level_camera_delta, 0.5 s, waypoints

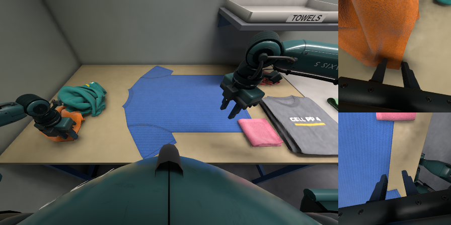R 208 324 279, 1 100 1, 35 0 -94, 34. L -451 491 271, -7 100 1, 100 7 0, 34. Base. Head 0 50. Camera 1309, 0 77 64, 100 0 0

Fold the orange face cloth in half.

R500500500 L500506500499501500497 B500500500
